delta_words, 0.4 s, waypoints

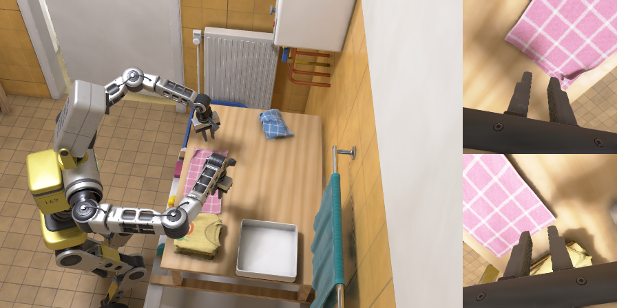R 5 1558 1038, 1 100 1, 87 0 -49, 22. L -35 1558 1337, 14 99 -2, -93 13 -35, 22. Base. Camera 2484, 3 78 62, 100 -4 0

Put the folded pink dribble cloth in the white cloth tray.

R right 2 up 1 near 39 cw 4 L right 22 up 1 near 37 cw 4 B500500535
